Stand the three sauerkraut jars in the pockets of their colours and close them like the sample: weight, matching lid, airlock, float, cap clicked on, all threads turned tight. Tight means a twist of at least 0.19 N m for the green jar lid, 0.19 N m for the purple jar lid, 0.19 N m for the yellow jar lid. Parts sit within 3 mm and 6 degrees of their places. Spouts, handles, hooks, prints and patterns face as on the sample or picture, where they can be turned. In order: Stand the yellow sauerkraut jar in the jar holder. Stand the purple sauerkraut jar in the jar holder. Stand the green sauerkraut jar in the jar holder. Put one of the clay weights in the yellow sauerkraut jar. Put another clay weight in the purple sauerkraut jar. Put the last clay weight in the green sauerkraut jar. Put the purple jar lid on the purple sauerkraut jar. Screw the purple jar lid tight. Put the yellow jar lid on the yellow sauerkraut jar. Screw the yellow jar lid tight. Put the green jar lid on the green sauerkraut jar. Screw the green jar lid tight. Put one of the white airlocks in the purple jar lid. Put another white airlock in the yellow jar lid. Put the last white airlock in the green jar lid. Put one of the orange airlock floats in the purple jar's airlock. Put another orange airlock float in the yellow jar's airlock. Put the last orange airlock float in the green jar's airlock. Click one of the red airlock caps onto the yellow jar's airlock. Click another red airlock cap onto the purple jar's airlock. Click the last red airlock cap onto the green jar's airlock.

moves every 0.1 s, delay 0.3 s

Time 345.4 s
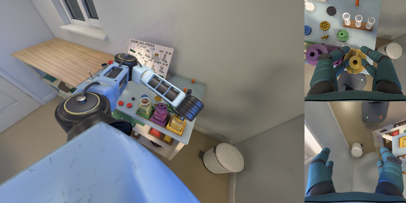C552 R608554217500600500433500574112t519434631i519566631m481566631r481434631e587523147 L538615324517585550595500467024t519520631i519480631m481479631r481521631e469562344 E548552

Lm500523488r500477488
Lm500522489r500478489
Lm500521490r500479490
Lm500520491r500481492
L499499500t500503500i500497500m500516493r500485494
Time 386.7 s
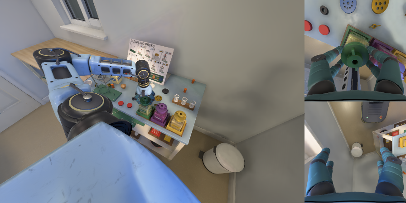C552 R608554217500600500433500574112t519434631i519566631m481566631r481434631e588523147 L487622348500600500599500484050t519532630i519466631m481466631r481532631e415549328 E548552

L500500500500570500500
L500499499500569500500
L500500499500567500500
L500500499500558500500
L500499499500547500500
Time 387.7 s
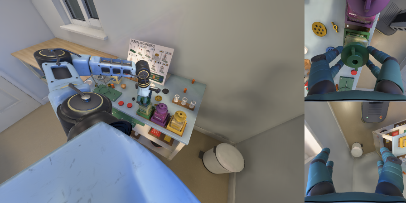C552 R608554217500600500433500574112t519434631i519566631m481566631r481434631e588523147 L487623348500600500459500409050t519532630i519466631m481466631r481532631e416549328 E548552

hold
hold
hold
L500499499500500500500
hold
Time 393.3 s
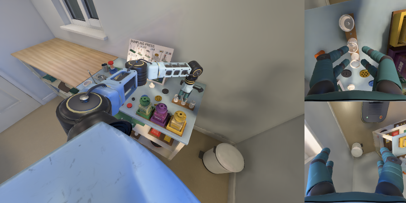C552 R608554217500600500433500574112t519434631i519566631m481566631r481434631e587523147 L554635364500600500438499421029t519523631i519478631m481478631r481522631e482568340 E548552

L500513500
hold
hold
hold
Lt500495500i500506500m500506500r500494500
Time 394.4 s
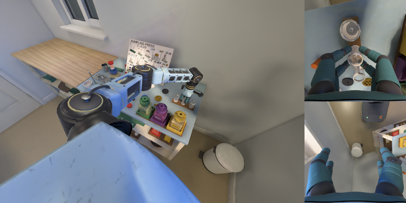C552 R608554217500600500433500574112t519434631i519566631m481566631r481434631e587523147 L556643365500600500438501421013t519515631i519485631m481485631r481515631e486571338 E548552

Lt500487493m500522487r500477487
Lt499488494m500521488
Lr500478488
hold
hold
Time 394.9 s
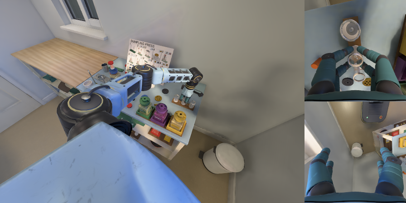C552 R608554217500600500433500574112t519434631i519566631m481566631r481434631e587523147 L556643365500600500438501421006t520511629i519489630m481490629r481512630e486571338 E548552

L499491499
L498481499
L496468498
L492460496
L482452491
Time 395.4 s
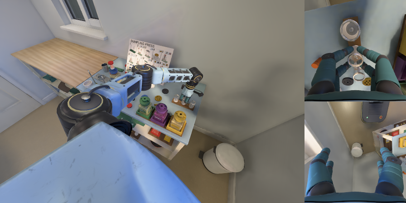C552 R608554217500600500433500574112t519434631i519566631m481566631r481434631e587523147 L556641365501600501438501421006t519511629i519489629m481490629r481512630e485570338 E548552

L471449485
L460449479
L454452475
L450455473
L448458472
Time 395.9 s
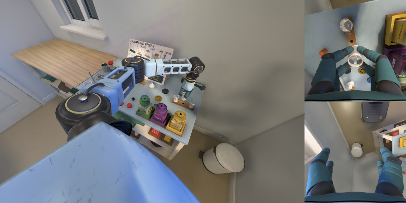C552 R608554217500600500433500574112t519434631i519566631m481566631r481434631e587523147 L549622360501600501438502421006t519511629i519489629m481490629r481512630e473563343 E548552

L447460471
L446462471
L448468472
L452476474
L463490479
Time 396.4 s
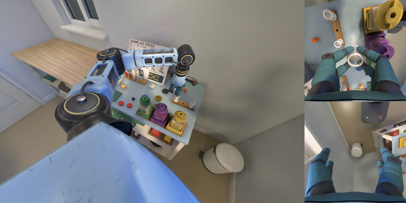C552 R608554217500600500433500574112t519434631i519566631m481566631r481434631e588523147 L530606350502600501438502421006t519511629i519489629m481490629r481512630e455557345 E548552

L475501486
L486507492
hold
hold
hold
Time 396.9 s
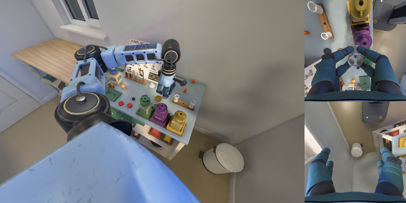C552 R608554217500600500433500574112t519434631i519566631m481566631r481434631e588523147 L514600342501600501438501421006t519511629i519489629m481490629r481512630e438554341 E548552

hold
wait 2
L497501493
L495503487
L493507481
L493510481
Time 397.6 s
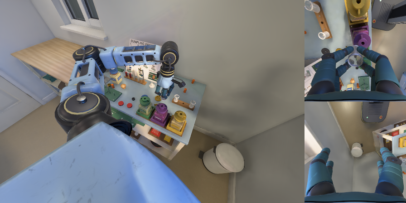C552 R608554217500600500433500574112t519434631i519566631m481566631r481434631e588523147 L514601341500600500438500421006t519511629i519489629m481490629r481512630e437554341 E548552

L495511486499500501500
L497511492
L499510497
L499510499
L499509499
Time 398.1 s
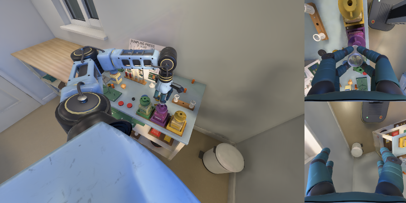C552 R608554217500600500433500574112t519434631i519566631m481566631r481434631e588523147 L512604335500600500438500421006t519511629i519489629m481490629r481512630e436554341 E548552

L499508499
L499508499
hold
hold
hold
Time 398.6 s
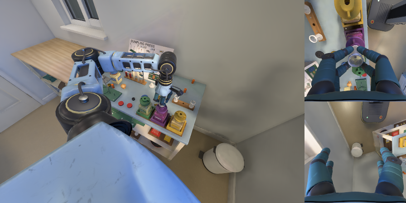C552 R608554217500600500433500574112t519434631i519566631m481566631r481434631e588523147 L512607335500600500438500421006t519511629i519489629m481490629r481512630e436555341 E548552

hold
hold
L499506500
L499508500
L499509500
L499510499
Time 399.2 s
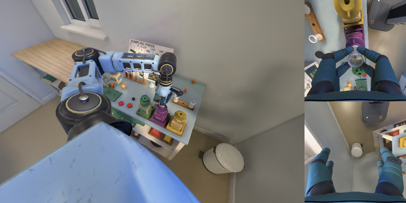C552 R608554217500600500433500574112t519434631i519566631m481566631r481434631e588523147 L512608335500600500438500421005t519511629i519489629m481490629r481512629e436555341 E548552

L499511500
L499512500
L499512500
L498512500
hold
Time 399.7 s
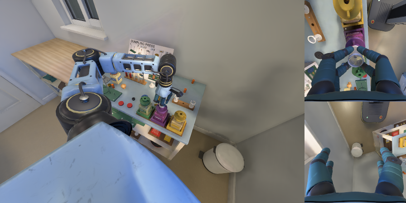C552 R608554217500600500433500574112t519434631i519566631m481566631r481434631e588523148 L512610335500600500438500421005t519511629i519489629m481490629r481512629e436556341 E548552

hold
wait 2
L499506499
L499503499500500500500i500520489
L499500499t499494498i500513494m500513494r500485494
L499499500t499504501i500499500m500499500r500499499
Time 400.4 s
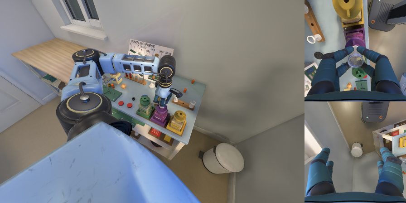C552 R608554217500600500433500574112t519434631i519566631m481566631r481434631e588523148 L512610335500600500438500421005t519510628i519490629m481490629r481512629e436556341 E548552

Lt499511503i500490502m500489502r500510502
Lt499512502i500488502m500488502r500511502
L499500499t499511502i500488502m500487502r500511502
L499499499t500504501i500494501m500494501r500506501
Lt501500500i500498500m500498500r500501500
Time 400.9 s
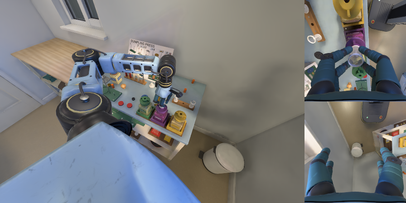C552 R608554217500600500433500574112t519434631i519566631m481566631r481434631e588523147 L512610335500600500438500421022t519520631i519482630m481482630r481518631e435556340 E548552

Lt500498500i500501500m500501500
Li500501500
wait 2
L499491499
L499482499
L500471500
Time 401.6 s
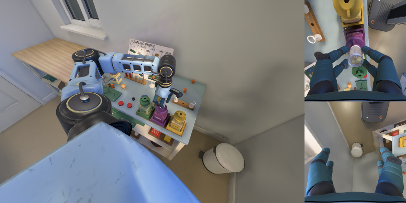C552 R608554217500600500433500574112t519434631i519566631m481566631r481434631e588523147 L512610335500600500438500421029t518522631i519477631m481477631r481523631e435555340 E548552

L502464501
L513461506e518491508
L526466512
L540486518
L548509521
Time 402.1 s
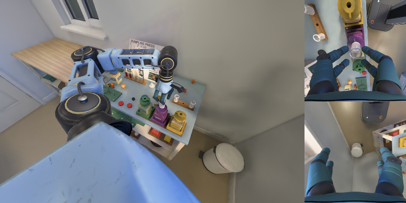C552 R608554217500600500433500574112t519434631i519566631m481566631r481434631e588523147 L513598335500600500438500421029t518522631i519477631m481477631r481523631e437553341 E548552

L550529522
L549539522
L547544521
L546545521
L546546521
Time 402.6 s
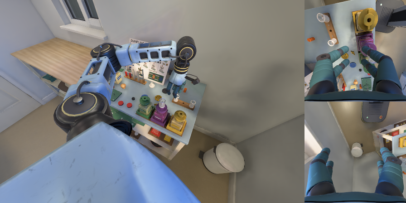C552 R608553217500600500433500574112t519434631i519566631m481566631r481434631e587523147 L529599343499600499438499421029t518522631i519477631m481477631r481523631e452553345 E548552

L545546521
L542543520
L537538517
L529530513
L521522510
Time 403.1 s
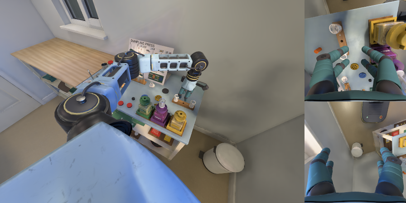C552 R608553217500600500433500574112t519434631i519566631m481566631r481434631e587523147 L549617352499600499438499421029t518522631i519477631m481477631r481523631e471560344 E548552

L511514506
hold
hold
hold
L499500500
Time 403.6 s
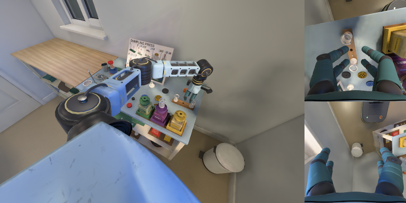C552 R608553217500600500433500574112t519434631i519566631m481566631r481434631e587523147 L559627357499600500438499421029t518522631i519477631m481477631r481523631e485564340 E548552

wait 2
L506505500
L513511500
L520517500
L523521500
L520524500
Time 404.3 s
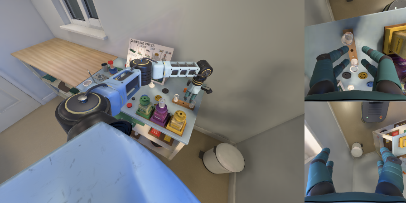C552 R608553217500600500433500574112t519434631i519566631m481566631r481434631e587523147 L561628357500600500438500421029t518522631i519477631m481477631r481523631e487565339 E548552

L514525500
L507523500
L502520500
L500513500
hold
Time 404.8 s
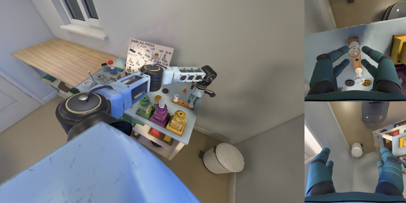C552 R608553217500600500433500574112t519434631i519566631m481566631r481434631e587523147 L568637357500600500438500421029t518522631i519477631m481477631r481523631e497568333 E548552

hold
L498500499
Lt500493500i500506500m500506500r500494500
Lt500494500i500505500m500505500r500495500
Lt500493498i500509498m500509498r500491498
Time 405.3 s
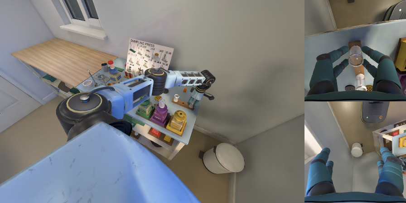C552 R608553217500600500433500574112t519434631i519566631m481566631r481434631e587523147 L570642357500600500438500421029t518522631i519477631m481477631r481523631e499570331 E548552

Lt500495500i500504500m500504500r500495500
Lt500495500i500504500m500504500r500495500
Lt500501501i500503501m500498501r500501501
Lt500498499i500501499m500502499r500498499
Lt500492496i500511495m500513495r500488495
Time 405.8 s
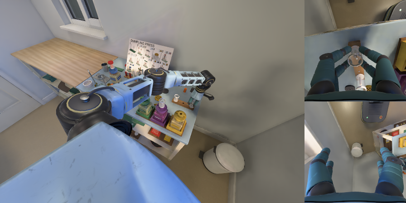C552 R608553217500600500433500574112t519434631i519566631m481566631r481434631e587523147 L569642357500600500438500421013t518514631i519485631m481484631r481516631e499570331 E548552

Lt500484493i500520490m500523490r500478490
Lt500483492i500525487m500526487r500474487
hold
hold
hold
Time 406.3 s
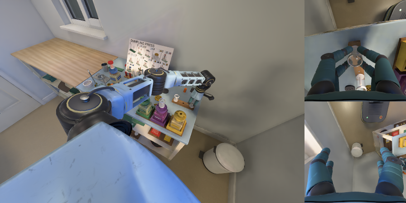C552 R608553217500600500433500574112t519434631i519566631m481566631r481434631e587523147 L569642357500600500438500421004t519509629i519489629m481487630r481513630e499570331 E548552

Li500520489
L499495500
L499487500
L498476499
L497466497
L491457493
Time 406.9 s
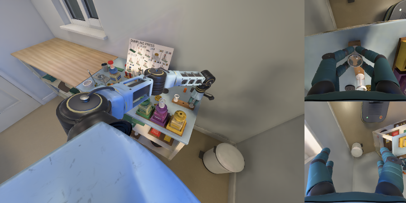C552 R608553217500600500433500574112t519434631i519566631m481566631r481434631e587523147 L569642357500600500438500421001t520507628i519491629m481487630r481513630e499570331 E548552

L484451485
L475449478
L468450471
L464452467
L461455464
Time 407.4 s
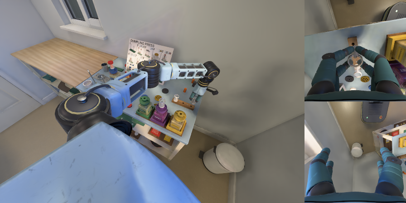C552 R608553217500600500433500574112t519434631i519566631m481566631r481434631e587523147 L567626354500600501438501421001t520507628i519491629m481487630r481513630e493565336 E548552

L460457463
L459459462
L460463463
L462470464
L468483470
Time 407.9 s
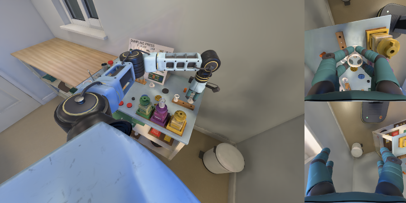C552 R608553217500600500433500574112t519434631i519566631m481566631r481434631e587523147 L551605339501600501438502421000t520507628i519491629m481487630r481513630e474557344 E548552

L477497478
L486505487
L493506494
hold
hold
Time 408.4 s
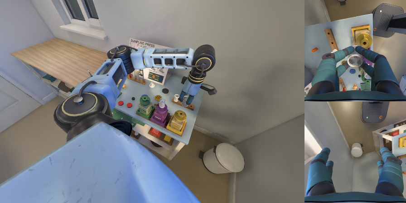C552 R608553217500600500433500574112t519434631i519566631m481566631r481434631e588523147 L540598328501600501438501421000t520507628i519491629m481487630r481513630e466555345 E548552

hold
hold
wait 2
L497502493
L495504487
L493508482
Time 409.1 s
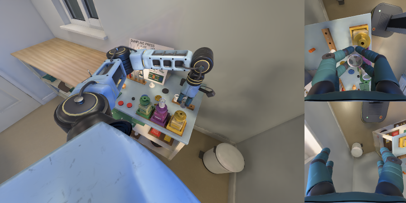C552 R608553217500600500433500574112t519434631i519566631m481566631r481434631e587523147 L539600327500600500438500421000t520507628i519491629m481487630r481513630e465556345 E548552

L493510481
L494511486
L496511492
L498511497
L499510500
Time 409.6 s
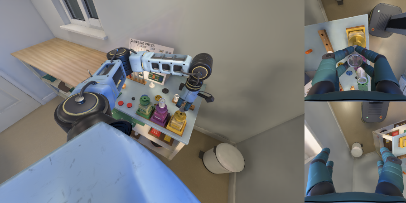C552 R608553217500600500433500574112t519434631i519566631m481566631r481434631e587523147 L537603321500600501438500421000t520507628i519491629m481487630r481513630e465557345 E548552

L499509500
L499509499
L499509499
hold
hold
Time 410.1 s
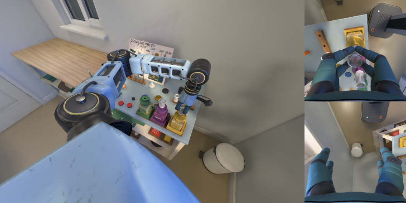C552 R608553217500600500433500574112t519434631i519566631m481566631r481434631e588523147 L537606321500600501438500421000t520507628i519491629m481487630r481513630e465559345 E548552

hold
L499507500
L499509500
L499510500
L499511500
L500512500
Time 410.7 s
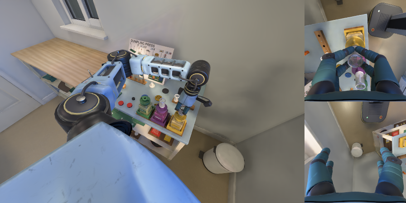C552 R608553217500600500433500574112t519434631i519566631m481566631r481434631e588523147 L537607321500600501438500421000t520507628i519491628m481487630r481513630e465559345 E548552

L500512500
L499512499
L499511499
hold
L499511500
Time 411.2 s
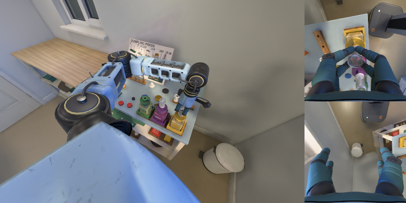C552 R608553217500600500433500574112t519434631i519566631m481566631r481434631e588523148 L537609321500600501438500421000t520507628i519491628m481488630r481513630e465560345 E548552

hold
hold
L498506500
L498503500t499490495i500519490r500476488
L498500500t499496498i500512494m500516493r500484492
L498499500t499507502i500498500m500501499r500498499
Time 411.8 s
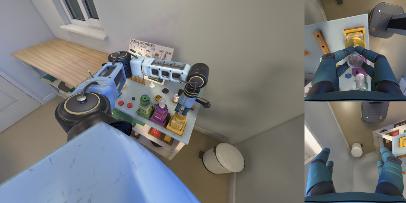C552 R608554217500600500433500574112t519434631i519566631m481566631r481434631e588523148 L537609321500600501438501421000t520506628i519491628m481488629r481513630e465560346 E548552

L498499499t499515503i500488502m500491501r500508501
L498499499t499515503i500486503m500490502r500509501
Lt499513502i500486503m500490502r500509501
Lt499504501m500494501r500505501
Li500498500m500498500r500502500
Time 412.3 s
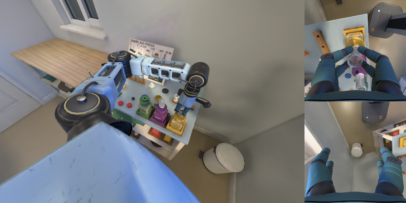C552 R608553217500600500433500574112t519434631i519566631m481566631r481434631e587523147 L537609321499600500438500421015t519516630i519486629m481483630r481517630e465560345 E548552

Lt500498500
Li500502500m500501500r500499500
hold
Li500501500
hold
L499495500
L499487500
L499477500
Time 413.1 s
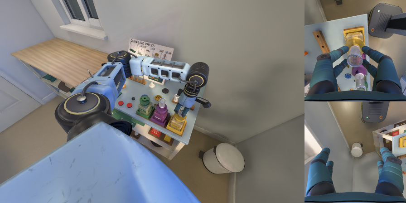C552 R608553217500600500433500574112t519434631i519566631m481566631r481434631e587523147 L537609321500600500438500421029t518522632i519477631m481477631r481522631e464560345 E548552

L499468500
L500462507
L503458519
L506470534
L509492546
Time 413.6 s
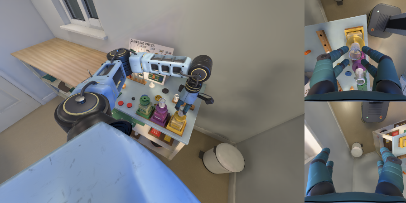C552 R608553217500600500433500574112t519434631i519566631m481566631r481434631e587523147 L537599321500600500438500421029t518522632i519477631m481477631r481522631e465556345 E548552

L511515553
L511531555
L510539554
L509543553
L509544551
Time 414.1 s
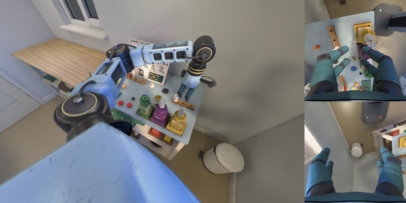C552 R608553217500600500433500574112t519434631i519566631m481566631r481434631e587523147 L541597339500600499438499421029t518522632i519477631m481477631r481522631e466555345 E548552

L509546550501501499500
L509546545
L507545538
L505541528
L502534518
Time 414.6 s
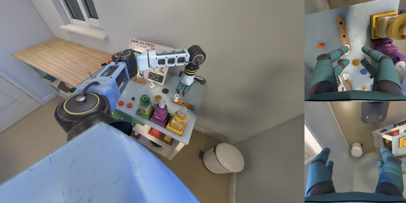C552 R608553217500600500433500574112t519434631i519566631m481566631r481434631e587523147 L545612358500600499438499422029t518522632i519477631m481477631r481522631e469559345 E548552

L501523509
L500513504
hold
hold
hold
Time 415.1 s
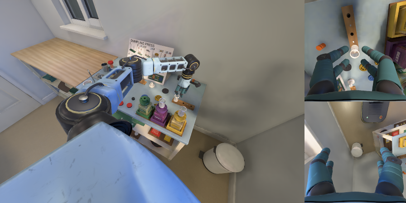C552 R608553217500600500433500574112t519434631i519566631m481566631r481434631e587523147 L547627368500600499438499422029t518522632i519477631m481477631r481522631e475565343 E548552

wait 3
L495505502
L492512505500499500500
L489519507
L488524508
L490525506
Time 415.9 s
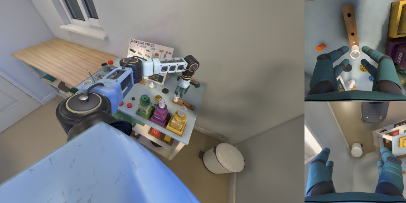C552 R608553217500600500433500574112t519434631i519566631m481566631r481434631e587523147 L547628368500600500438500422029t519522632i519477631m481477631r481522631e475565343 E548552

L493523504
L496521502
L498517500
L499512500
hold
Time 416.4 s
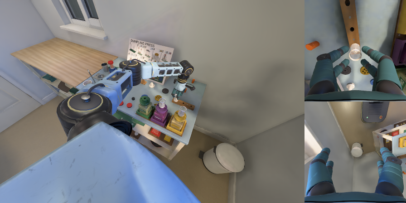C552 R608553217500600500433500574112t519434631i519566631m481566631r481434631e587523147 L543637371500600500438500421029t518522632i519477631m481477631r481522631e474568342 E548552

hold
hold
Lt500493500i500507500m500506500r500494500
Lt500496499i500504499m500504499r500497499
L499499499t500492497i500512496m500512496r500488496
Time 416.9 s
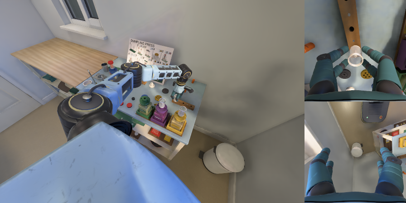C552 R608553217500600500433500574112t519434631i519566631m481566631r481434631e587523147 L543642372500600500438500421029t518522632i519477631m481477631r481522631e474570341 E548552

Lt500494500i500505500m500505500r500495500
Lt500497501
Lt500499500i500503500m500503500r500498500
Lt500493496i500514494m500514494r500487494
Lt500486493i500523488m500523488r500478489
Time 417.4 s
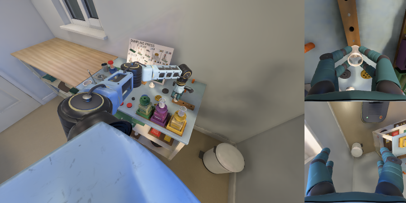C552 R608553217500600500433500574112t519434631i519566631m481566631r481434631e587523147 L543642371500600500438500421013t519514631i519485630m481485630r481515630e474570341 E548552

Lt500486493i500523488m500523488r500477488
Li500520489m500520489r500479489
hold
hold
L499491500
